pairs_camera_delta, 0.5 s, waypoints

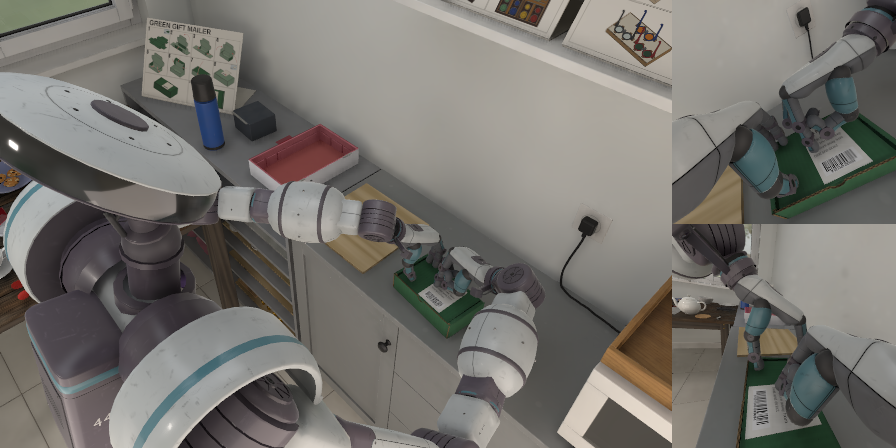R 266 146 1413, -46 49 74, -17 -87 47, 0, tips 29 54 100, 27 51 150, 9 54 93. L 229 114 1439, 13 74 66, -80 47 -37, 55, tips 21 -20 153, 30 -96 155, 6 -96 154. Base. Camera 1958, -1 -72 -69

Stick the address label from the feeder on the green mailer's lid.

R: position x=+30 y=-13 z=+18 rotation rx=-0.2 ry=+0.5 rz=+0.3 thumb thumb_x=+0 thumb_y=+0 thumb_z=+0 index index_x=-1 index_y=+1 index_z=+1 middle middle_x=-1 middle_y=+1 middle_z=+0 | L: position x=+1 y=+6 z=+8 rotation rx=-0.6 ry=-0.3 rz=+0.2 grip=+6 thumb thumb_x=+1 thumb_y=+1 thumb_z=+1 index index_x=+0 index_y=-1 index_z=+0 middle middle_x=+0 middle_y=-8 middle_z=+2 | base forward=+0 left=+0 turn_left=+0.0
